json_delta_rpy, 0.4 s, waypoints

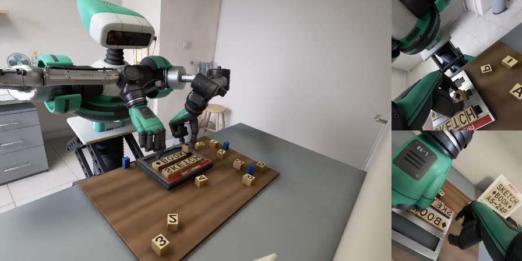R 451 -83 97, 0 0 -100, 100 1 0, 23, tips 15 21 125, 15 74 126, 6 43 74, -10 41 66, -21 39 60. L 455 58 81, 22 0 -98, 98 1 22, 14, tips 15 -27 124, 15 -67 125, 6 -45 62, -10 -42 56, -22 -41 51. Base. Camera 910 -423 429, -60 68 -41, 71 69 10

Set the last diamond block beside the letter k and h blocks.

{"right": {"position": {"x": 0.3, "y": 0.0, "z": 0.6}, "thumb": {"thumb_x": 0.6, "thumb_y": -0.4, "thumb_z": -0.1}, "index": {"index_x": -0.2, "index_y": 0.3, "index_z": 0.0}, "middle": {"middle_x": -0.4, "middle_y": -0.1, "middle_z": -0.3}, "ring": {"ring_x": 0.0, "ring_y": 0.0, "ring_z": 0.1}, "little": {"little_x": 0.2, "little_y": 0.1, "little_z": 0.2}}, "left": {"position": {"x": 0.3, "y": 0.8, "z": -4.1}, "rotation": {"roll": -1.3, "pitch": 1.1, "yaw": -0.4}, "grip": 0.00, "thumb": {"thumb_x": 1.8, "thumb_y": -17.5, "thumb_z": -4.9}, "index": {"index_x": 3.1, "index_y": 17.6, "index_z": -5.0}, "middle": {"middle_x": 0.0, "middle_y": 0.0, "middle_z": -0.1}, "ring": {"ring_x": -0.5, "ring_y": 0.5, "ring_z": 0.5}, "little": {"little_x": 0.7, "little_y": 0.9, "little_z": 0.7}}, "base": {"forward": 0.3, "left": -0.1, "turn_left": 0.0}}
